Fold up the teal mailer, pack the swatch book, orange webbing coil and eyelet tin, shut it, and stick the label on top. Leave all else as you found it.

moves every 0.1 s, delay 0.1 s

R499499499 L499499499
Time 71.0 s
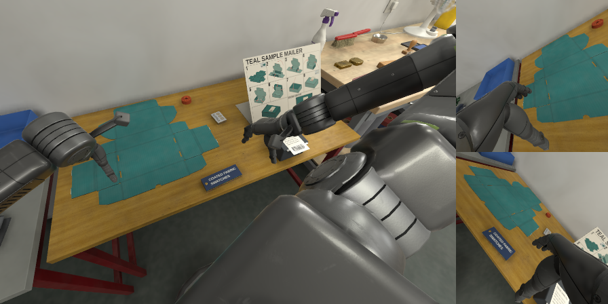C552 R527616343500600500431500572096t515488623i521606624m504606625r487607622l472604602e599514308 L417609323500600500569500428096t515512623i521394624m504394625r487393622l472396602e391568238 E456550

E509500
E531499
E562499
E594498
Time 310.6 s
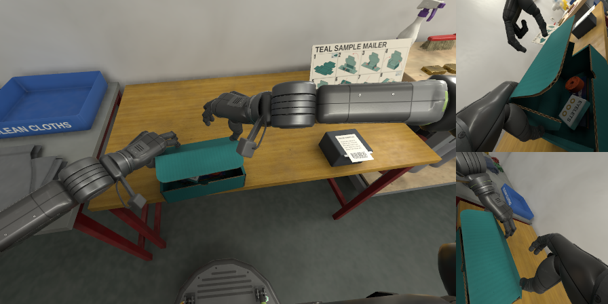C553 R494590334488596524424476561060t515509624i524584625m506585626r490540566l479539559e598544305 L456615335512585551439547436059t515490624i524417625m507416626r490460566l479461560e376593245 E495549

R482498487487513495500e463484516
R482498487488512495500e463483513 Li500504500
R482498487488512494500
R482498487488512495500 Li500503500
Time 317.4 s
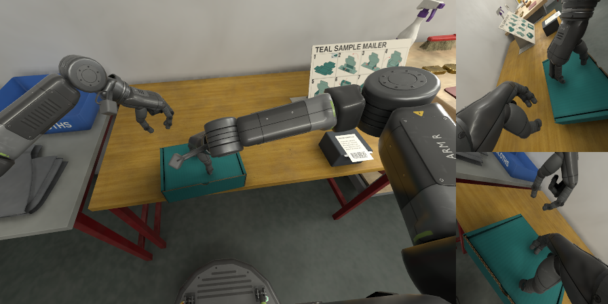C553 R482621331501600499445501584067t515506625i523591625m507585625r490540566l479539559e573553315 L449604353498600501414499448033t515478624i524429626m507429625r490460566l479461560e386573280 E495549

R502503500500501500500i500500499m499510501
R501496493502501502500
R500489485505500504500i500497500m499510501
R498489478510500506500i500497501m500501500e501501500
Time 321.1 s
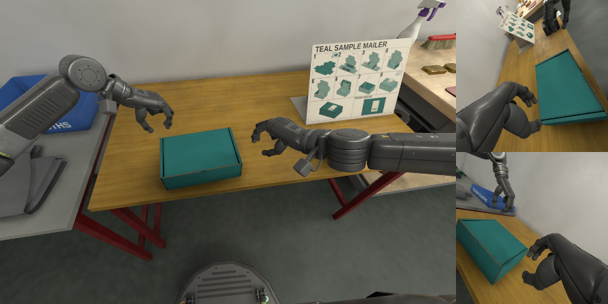C553 R531605337459588526450455574021t516528623i523564624m506564624r490540565l478539558e630550269 L449604352498600501414498449034t515478624i524429626m507429625r490460566l479461560e386572279 E495549

R549500508502501510500i501505501l500500501
R537501503502501507500
R523501500502501504500
R513501499502500503500
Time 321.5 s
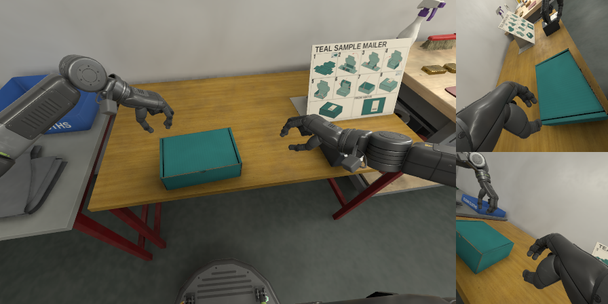C553 R550605340449581530457446573029t515525624i524569625m506569625r490540566l479539559e635556255 L448604353498600501414498449034t515478624i524429626m507429625r490460566l479461560e386572280 E495549

R513502499501500503500
R514501499501501503500
R514500499502501503500
R515501499502501503500
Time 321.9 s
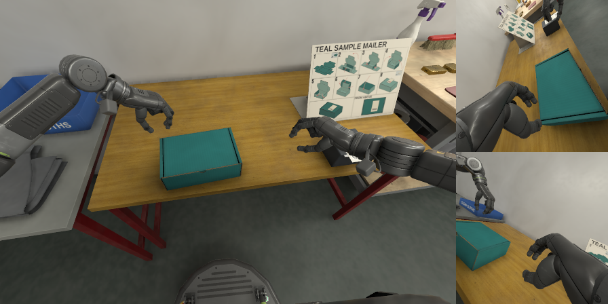C553 R555606340446578531460444572029t515525624i524569625m506569625r490540566l478539559e637558250 L449605353498600501414498449034t515478624i524429626m507429625r490460566l479461560e386572279 E495549

R523503496503501504500
R537506493504502506500
R546509489506502508500
R549511486508503508500
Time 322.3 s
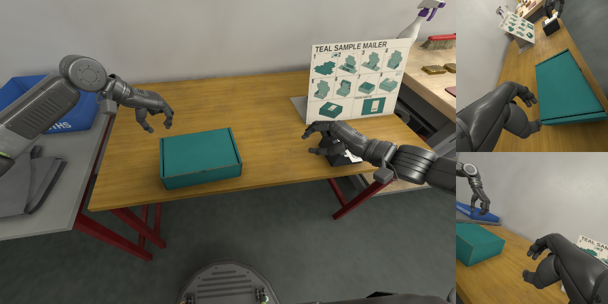C553 R568608338441572536466437570029t515525624i524569625m506569625r490540566l478539559e638554243 L449605353498600501414498449034t515478624i524429626m507429625r490460566l479461560e386572280 E495549

R550512485509503506500
R549512485509503504500
R548513485511503503500
R547512485512503502500
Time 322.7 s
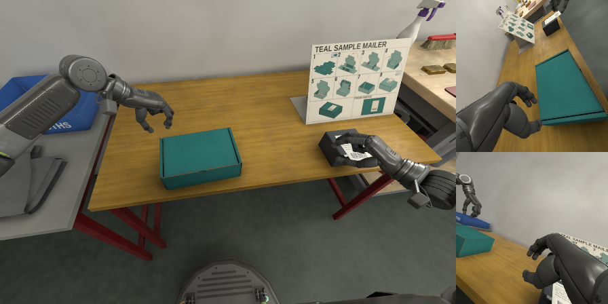C553 R593614331438560550475424560029t515525624i524569625m506569625r490540566l478539559e638552240 L448604353498600501414498449034t515478624i524429626m507429625r490460566l479461560e386572280 E495549

R547512484513503500500
R546512484514503497500
R543511486514503495500
R541511487513502494500
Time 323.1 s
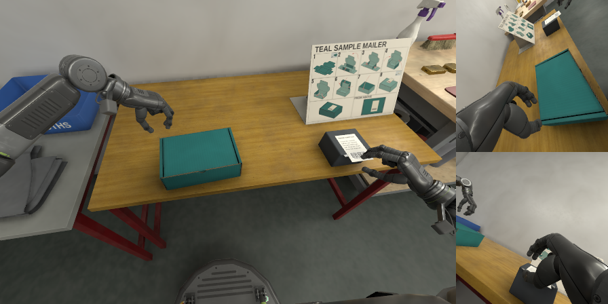C553 R611619326442551563476415547029t515525624i524569625m506569625r490540566l478539559e637555242 L448604353498600501414498449034t515478624i524429626m507429625r490460566l479461560e386572280 E495549

R530508490510501495500
R513503495505500497500
hold
hold
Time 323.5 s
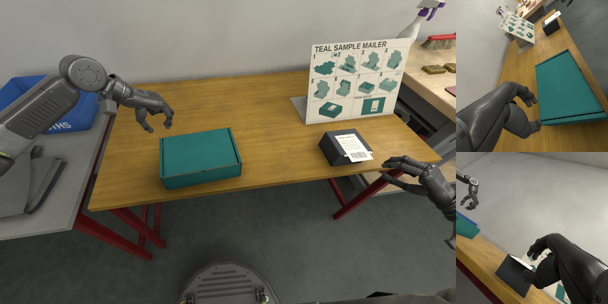C553 R622621323445547569471412537029t515525624i524569625m506569625r490540566l478539559e637559244 L448604353497600501414498449034t515478624i524429626m507429625r490460566l479461560e385572280 E495549

hold
hold
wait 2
R498499500
hold
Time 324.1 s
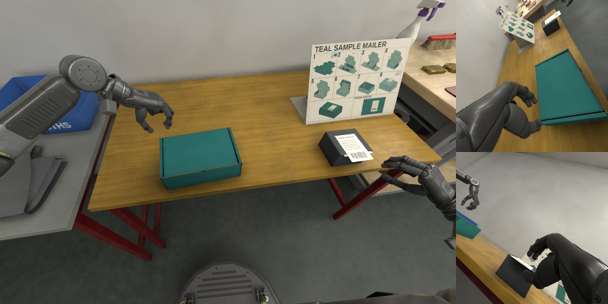C553 R621621323445547569471412537029t515525624i524569625m506569625r490540566l478539559e637559244 L448604353497600501414498449034t515478624i524429626m507429625r490460566l479461560e385572280 E495549

hold
R499498500
E498499
E482495
E454488
